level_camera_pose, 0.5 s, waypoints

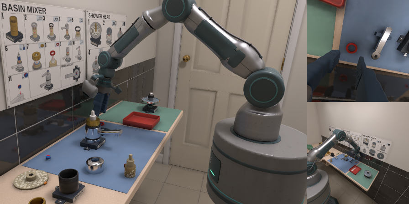R -233 408 1086, -21 98 -6, -29 -12 -95, 46. Base. Camera 472, 2 30 95, 100 -7 0
R442602522479598494471488405046 B500500500

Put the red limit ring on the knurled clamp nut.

R442613521
